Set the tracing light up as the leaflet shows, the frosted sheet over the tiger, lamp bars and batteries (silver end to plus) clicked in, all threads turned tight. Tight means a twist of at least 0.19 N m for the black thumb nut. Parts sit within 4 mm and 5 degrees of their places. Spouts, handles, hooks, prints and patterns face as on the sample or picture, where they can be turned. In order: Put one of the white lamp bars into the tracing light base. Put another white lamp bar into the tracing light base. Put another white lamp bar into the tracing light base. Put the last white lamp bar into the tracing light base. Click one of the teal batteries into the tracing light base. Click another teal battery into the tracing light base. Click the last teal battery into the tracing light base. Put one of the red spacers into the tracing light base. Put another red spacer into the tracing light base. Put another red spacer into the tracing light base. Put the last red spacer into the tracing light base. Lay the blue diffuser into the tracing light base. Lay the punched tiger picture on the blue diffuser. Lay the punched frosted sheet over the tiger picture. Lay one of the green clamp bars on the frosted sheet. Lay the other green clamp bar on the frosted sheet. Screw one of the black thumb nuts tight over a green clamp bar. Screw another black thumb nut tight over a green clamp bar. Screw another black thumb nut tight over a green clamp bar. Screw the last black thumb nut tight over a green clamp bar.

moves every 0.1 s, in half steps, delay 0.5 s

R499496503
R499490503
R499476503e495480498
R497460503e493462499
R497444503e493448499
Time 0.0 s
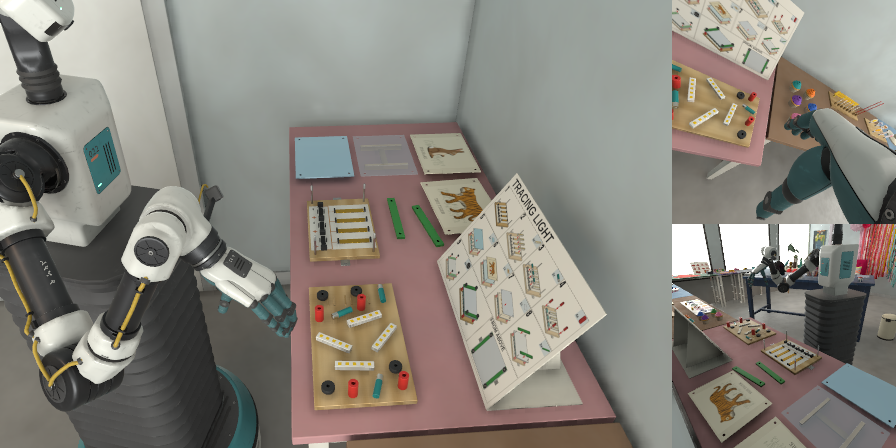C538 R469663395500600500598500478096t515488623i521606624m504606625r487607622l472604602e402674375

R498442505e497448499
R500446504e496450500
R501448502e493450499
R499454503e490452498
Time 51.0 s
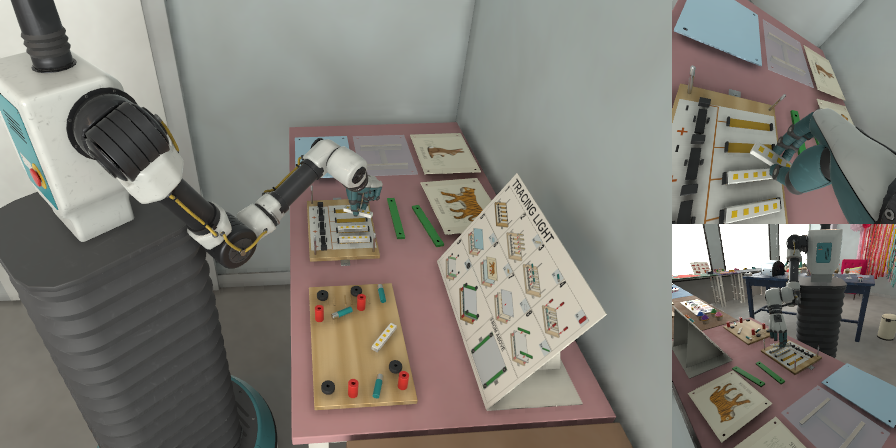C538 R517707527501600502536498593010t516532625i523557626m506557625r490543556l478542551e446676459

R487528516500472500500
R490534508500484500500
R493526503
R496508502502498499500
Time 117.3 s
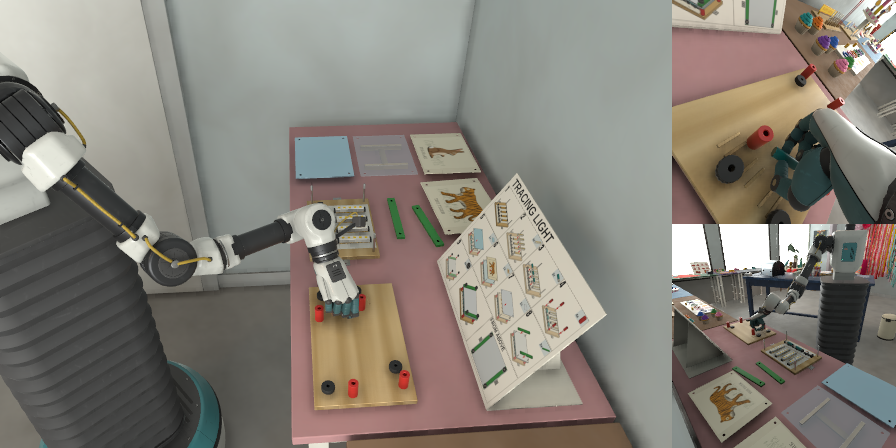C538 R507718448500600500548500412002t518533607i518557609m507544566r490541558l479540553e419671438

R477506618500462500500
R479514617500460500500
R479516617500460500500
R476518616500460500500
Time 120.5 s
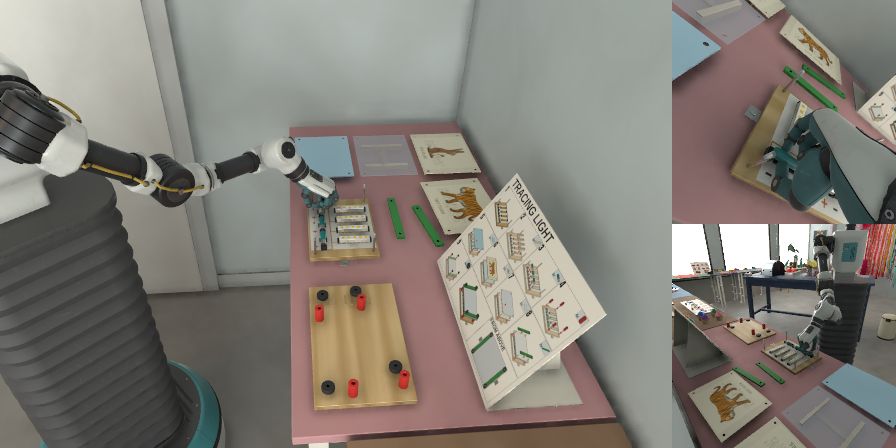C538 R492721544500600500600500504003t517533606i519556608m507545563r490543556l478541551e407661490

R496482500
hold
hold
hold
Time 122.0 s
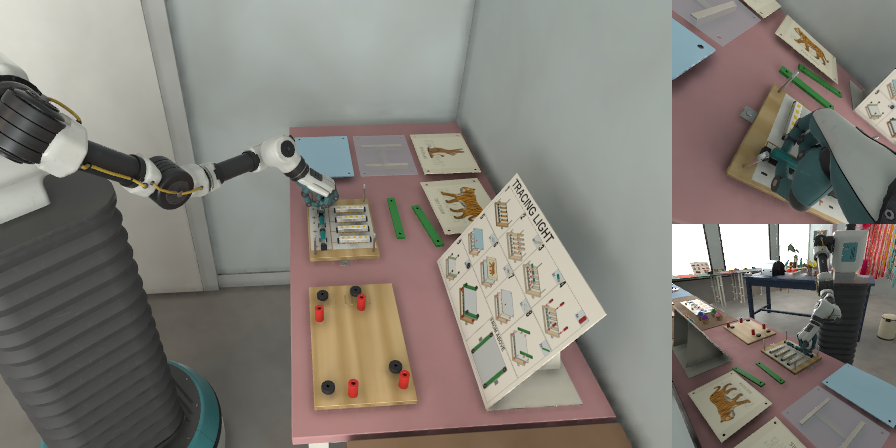C538 R492720543500600501600500503003t517533606i519556608m507545563r490543556l478541551e407662490

hold
hold
R498498501t500501499i500496498
R498496501t500501500i500499500
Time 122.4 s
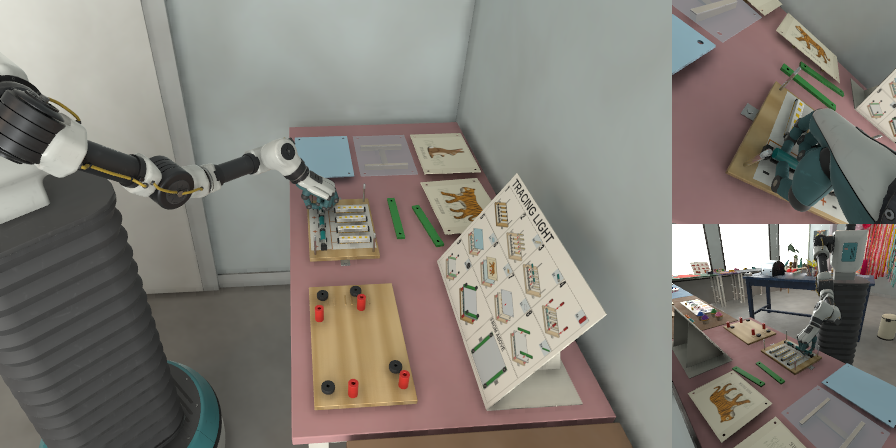C538 R492721543500600501600500503003t517533606i519556608m507545563r490543556l478541551e407662490

Rt500498500i500502500
R498494501t500495501i500504500
R498482501t500493500i499508499m500499503r500499502l500499501
R499468498t501494501i499508500m500499507r500498504l501497503
R513470490498500501500t501500499i499505500m500498507r500499503l501498505
R526482485m500499507r500499506
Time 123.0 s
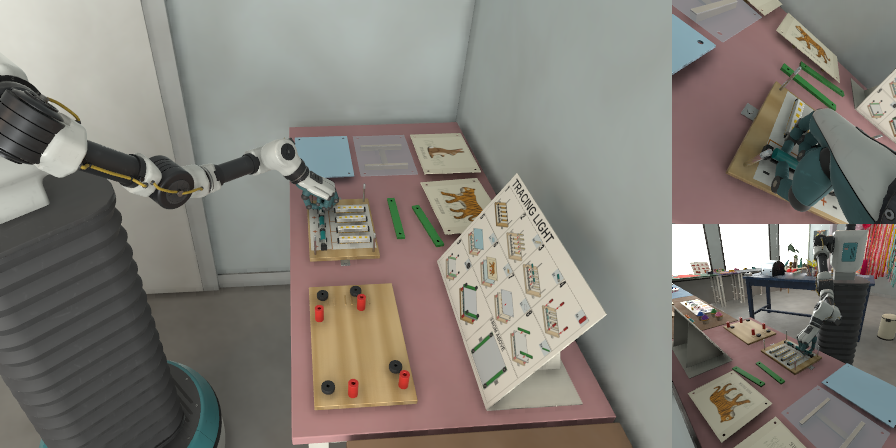C538 R492721543500600501600500503004t517532607i519557608m507545563r490543556l478541551e407662490

R527494487t500503499m499500505r500499505
R510506494498500501500r500499505l500501503
R498514501t500501500r500500502l500500504
R496516500m500500501r500500502l500500502
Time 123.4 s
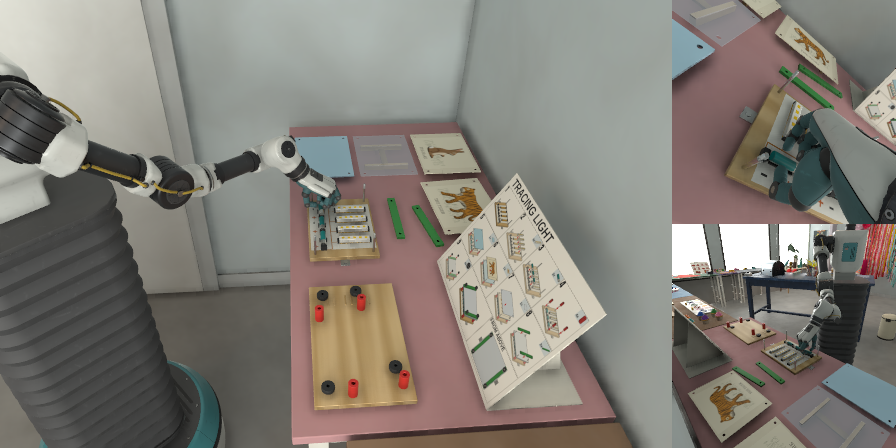C538 R493718543500600501600500503014t517525607i518565608m507544567r490541559l478539553e407662490

R494520500l500500501
R495522498l500500501
R496520500
R495516498t501497503
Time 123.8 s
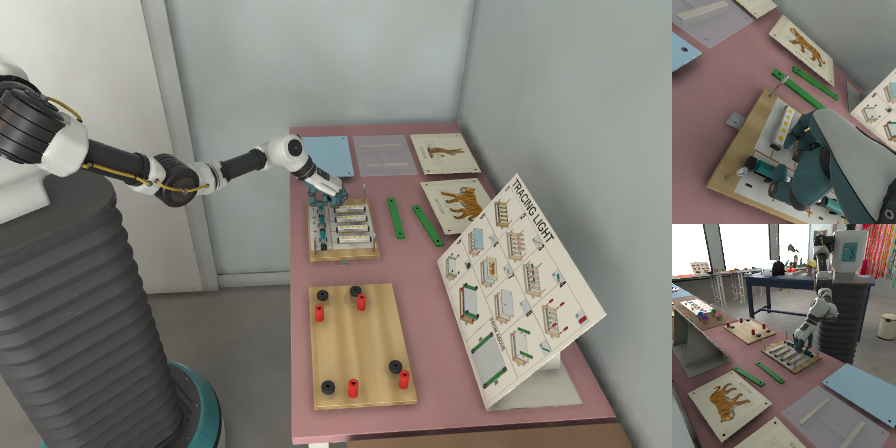C538 R497718541499600500600501503011t517528606i518565608m506543573r490540565l479540557e411659490

Rt501497504
Rt501496504
R495512498t501496505
R495510498t502495505
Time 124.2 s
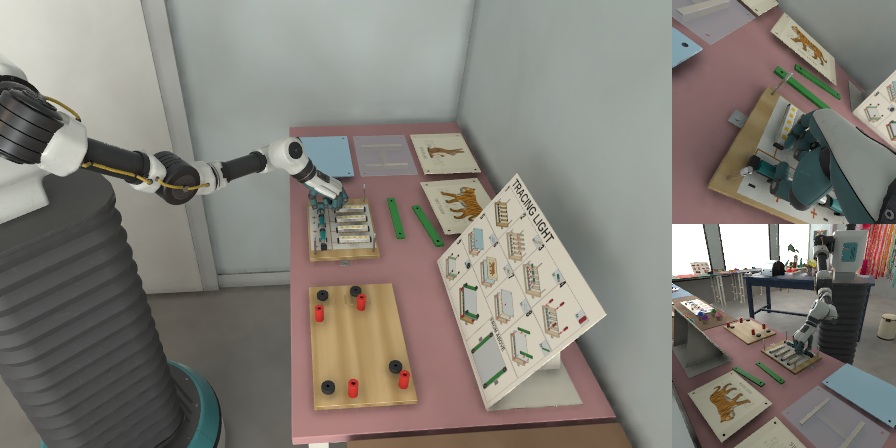C538 R497720541500600500600500503008t517531604i518566608m506543574r490540566l478539559e411659490

R492500497t502495505
R492492497t502495504
R493484499t501494504
R494476500
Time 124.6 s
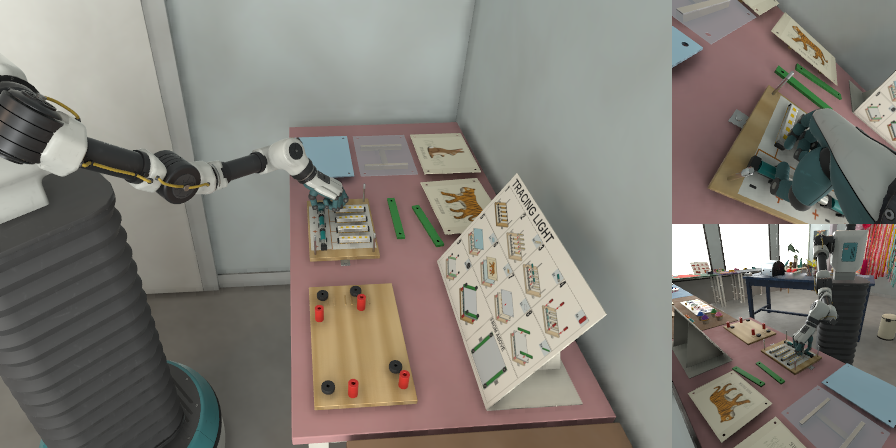C538 R497720541500600500600500503009t517531605i518566608m506543574r490540566l478539560e412658490

R493478499t500498500
Rt499502497
Rt499503497
Rt499503498
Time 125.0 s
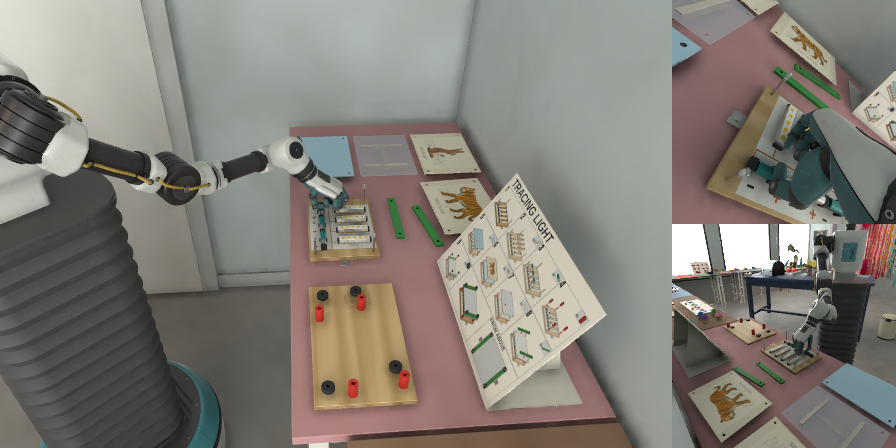C538 R497719541499600500600501503012t518528609i518566608m506543574r490540566l478539560e411659490

hold
R498496501
R498492501
R498476501
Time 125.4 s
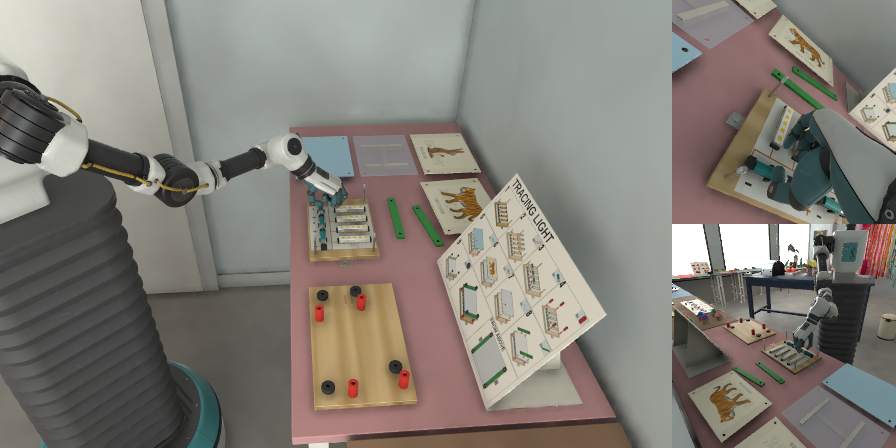C538 R496717541499600500600501503013t518526608i518566608m506543574r490540566l478539560e410660489

R498462501
R496466500
hold
hold
hold
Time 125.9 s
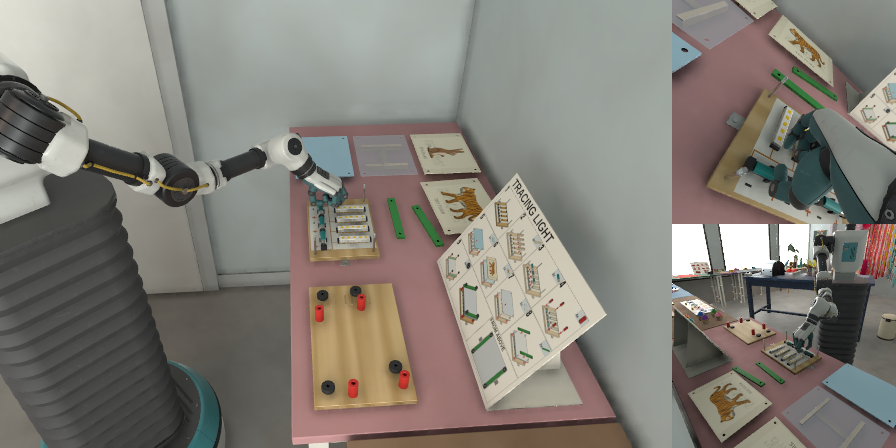C538 R497716541499600500600501503011t517528607i518566608m506543574r490540566l478539560e410660489

hold
R498496501t500498504i499504506m500500505
Rt501487513i500516515m499504522
Rt501472518i501531517m499525543
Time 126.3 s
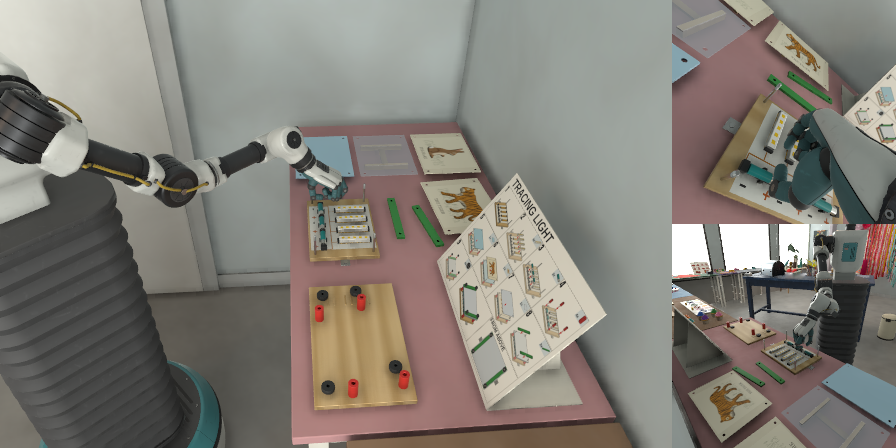C538 R496712541500600500600500503011t517529607i518566608m506543574r490540566l478539560e410660489

Rt499465512i506533509m500549544
Rt499472503i505520502m501558528
Rt497485498i505510498m501538508
Ri502504499m501520500
hold
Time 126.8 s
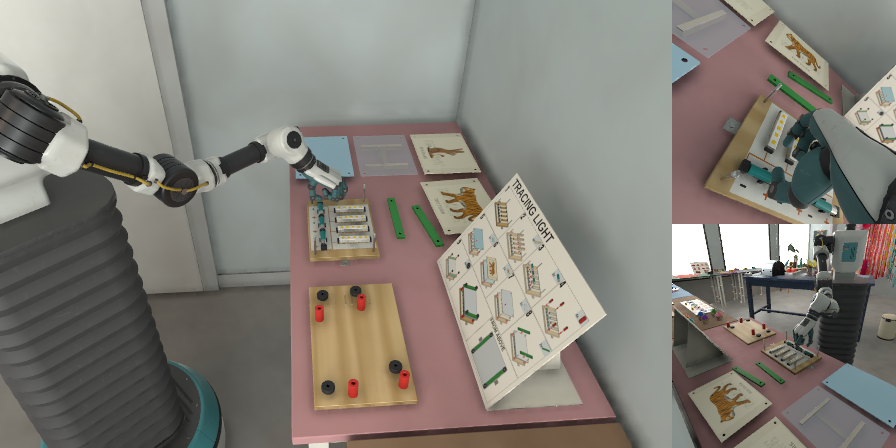C538 R497712541499600500600501503034t518516620i517583623m505547597r490540566l478539560e410660490

hold
hold
hold
hold
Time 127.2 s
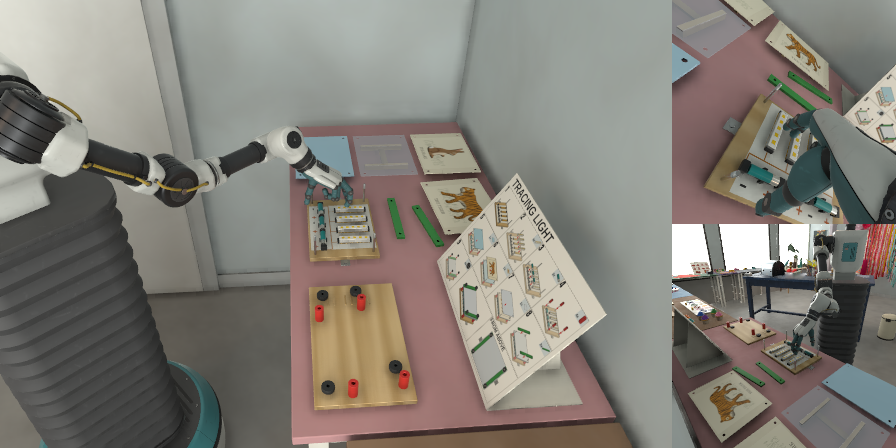C538 R497712541499600500600501503096t516489623i523605624m506603625r490540566l478539560e410660490

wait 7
R498478496t500516501i500485501m500488500
R502460488500498500500t500517501i500484501m500487500
R505454465500494500500t500515501i500486501m500487500
R511462442500490500500t500514500i500488500m500487500
R517476415500486500500t500515500i500487500m500488500
R522484400500482500500t500514500i500489500m500488500
R522490391500480500500t500511500i500488500m500488500
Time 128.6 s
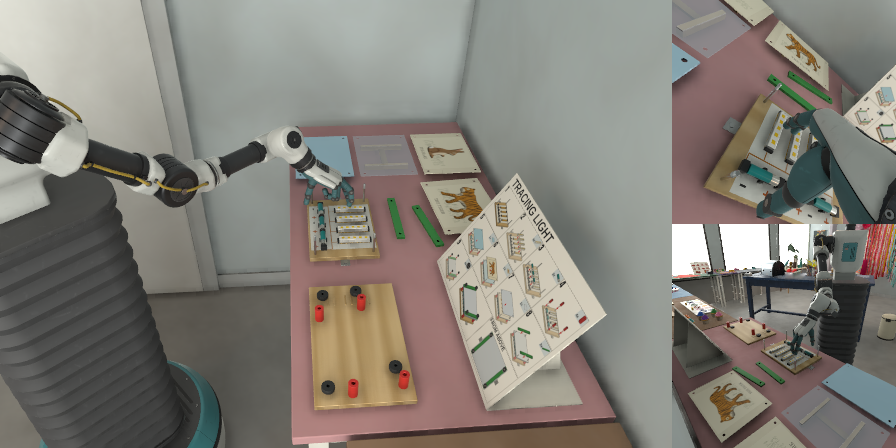C538 R497711541499600500600501503096t515491623i524603625m506604625r490540566l478539560e410660489

R521490389500480500500t500507500i500495500m500488500
R523490389500480500500t500501500i500495500m500495500
R522492391500480500500t500502500i500497500m500495500
R523490389499478498500t500504499i500496499m500498499l501500499
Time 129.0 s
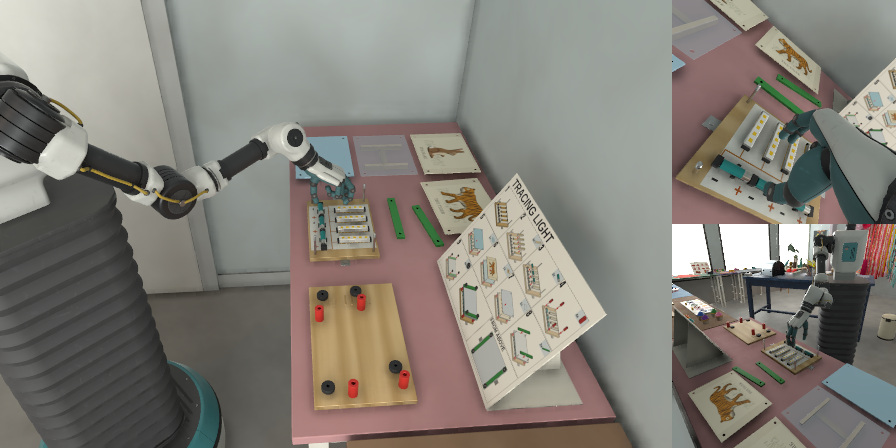C538 R500704528500600500599500510053t515515624i524580625m506584625r490540566l478539560e411668478

R523492389500478500500t502521494i499489497m500490497r500500498l501500498
R522490391500480500500t500507498i500496499m500497499r500500499l501500500
R523492389500480500500t502518495i499491498m500491498r500500498l500500498
R523490389500480500500t499488503i501506502m500504502r500500501l500500501
